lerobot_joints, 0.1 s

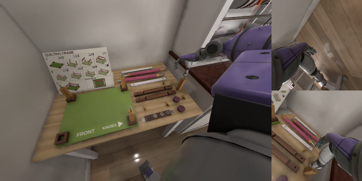R joints 91 116 -89 103 93 -30 5, 323 -590 952, 1 0 -100, 96 -27 1, 61, tips 15 9 125, 23 85 125, 6 85 126, -10 40 66. L joints 15 27 -95 34 96 -33 76, -196 246 483, -65 -65 -40, 31 -70 64, 96, tips 15 12 123, 21 -106 124, 4 -106 125, -13 -107 122. Torso joints 443. Base. Head -40 50. Camera 140 -50 1323, 49 -42 -76, -64 -76 0
{"right_j1.pos": 90.5, "right_j2.pos": 115.6, "right_j3.pos": -88.7, "right_j4.pos": 103.5, "right_j5.pos": 92.6, "right_j6.pos": -30.3, "right_j7.pos": 4.9, "right_grip.pos": 64, "right_thumb_x.pos": 14.8, "right_thumb_y.pos": 8.8, "right_thumb_z.pos": 124.9, "right_index_x.pos": 23.5, "right_index_y.pos": 84.6, "right_index_z.pos": 125.4, "right_middle_x.pos": 5.9, "right_middle_y.pos": 85.0, "right_middle_z.pos": 125.7, "right_ring_x.pos": -9.7, "right_ring_y.pos": 40.2, "right_ring_z.pos": 65.8, "left_j1.pos": 15.3, "left_j2.pos": 27.0, "left_j3.pos": -95.4, "left_j4.pos": 33.6, "left_j5.pos": 95.5, "left_j6.pos": -32.6, "left_j7.pos": 75.9, "left_grip.pos": 100, "left_thumb_x.pos": 15.1, "left_thumb_y.pos": 12.1, "left_thumb_z.pos": 123.1, "left_index_x.pos": 21.1, "left_index_y.pos": -105.7, "left_index_z.pos": 124.2, "left_middle_x.pos": 4.0, "left_middle_y.pos": -106.2, "left_middle_z.pos": 125.3, "left_ring_x.pos": -12.5, "left_ring_y.pos": -106.9, "left_ring_z.pos": 121.5, "t1.pos": 443.2, "forward.pos": 0.0, "left.pos": 0.0, "turn_left.pos": 0.0, "pan.pos": -40.1, "tilt.pos": 49.7}

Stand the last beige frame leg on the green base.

{"right_j1.pos": 94.5, "right_j2.pos": 117.5, "right_j3.pos": -92.6, "right_j4.pos": 97.5, "right_j5.pos": 105.0, "right_j6.pos": -31.6, "right_j7.pos": -12.1, "right_grip.pos": 64, "right_thumb_x.pos": 14.7, "right_thumb_y.pos": 8.9, "right_thumb_z.pos": 124.9, "right_index_x.pos": 23.5, "right_index_y.pos": 84.8, "right_index_z.pos": 125.4, "right_middle_x.pos": 5.8, "right_middle_y.pos": 85.2, "right_middle_z.pos": 125.8, "right_ring_x.pos": -9.7, "right_ring_y.pos": 40.2, "right_ring_z.pos": 65.9, "left_j1.pos": 15.4, "left_j2.pos": 27.0, "left_j3.pos": -95.4, "left_j4.pos": 33.6, "left_j5.pos": 95.5, "left_j6.pos": -32.6, "left_j7.pos": 75.9, "left_grip.pos": 100, "left_thumb_x.pos": 15.1, "left_thumb_y.pos": 12.0, "left_thumb_z.pos": 123.1, "left_index_x.pos": 21.1, "left_index_y.pos": -105.7, "left_index_z.pos": 124.2, "left_middle_x.pos": 4.0, "left_middle_y.pos": -106.2, "left_middle_z.pos": 125.3, "left_ring_x.pos": -12.5, "left_ring_y.pos": -106.9, "left_ring_z.pos": 121.5, "t1.pos": 443.2, "forward.pos": -0.1, "left.pos": 0.0, "turn_left.pos": 0.0, "pan.pos": -40.1, "tilt.pos": 49.7}
